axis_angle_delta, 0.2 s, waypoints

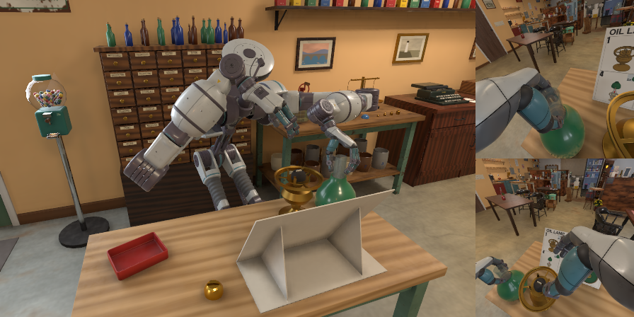R 620 -154 379, 5 51 -86, 99 -10 0, 82, tips 21 6 153, 30 109 155, 6 109 154. L 657 119 166, 21 -29 -94, -86 -50 -4, 38, tips 22 -27 153, 30 -86 155, 6 -85 154. Camera 1325 -767 676, -78 48 -41, 52 85 -1

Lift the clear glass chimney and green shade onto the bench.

right position: -0.1 0.0 0.0; gripper: 8.3; thumb: -0.1 0.0 0.0; middle: 0.0 0.0 0.0
left position: 0.0 0.0 -0.1; rotation: -0.60 0.73 0.32 0.1; gripper: 2.3; thumb: 0.3 -2.2 -0.5; index: -0.1 1.8 -0.6; middle: 0.1 0.6 -0.2
